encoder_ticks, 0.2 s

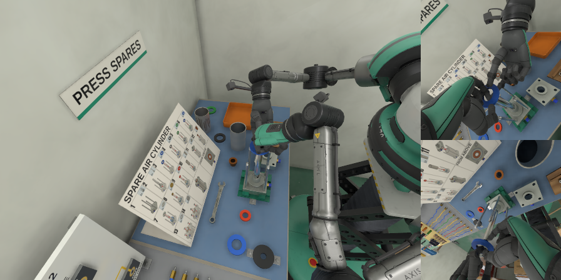R joints 55 36 -42 106 99 -82 133, 433 24 245, -21 98 -5, 1 -5 -100, 13, tips 15 27 125, 16 66 125, 6 44 74, -10 40 66, -21 39 60. L joints 65 41 -50 134 51 -100 55, 407 64 239, 0 0 -100, -95 30 0, 2, tips 18 -34 106, 18 -59 108, 6 -45 63, -10 -42 56, -22 -42 51. Torso joints 263. Base. Camera 426 465 729, 25 -63 -74, -96 -26 -10
2670,2456,1565,3250,3180,1117,3566,13,15,27,125,16,66,125,6,44,74,-10,40,66,-21,39,60,2792,2509,1483,3575,2634,906,2670,2,18,-34,106,18,-59,108,6,-45,63,-10,-42,56,-22,-42,51,263,0,0,2048

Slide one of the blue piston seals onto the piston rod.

2670,2456,1566,3251,3180,1117,3567,11,15,30,125,15,65,125,6,44,74,-10,40,67,-21,39,60,2792,2509,1483,3575,2634,906,2670,0,18,-42,103,20,-50,103,6,-45,63,-11,-41,57,-22,-42,50,263,0,0,2048
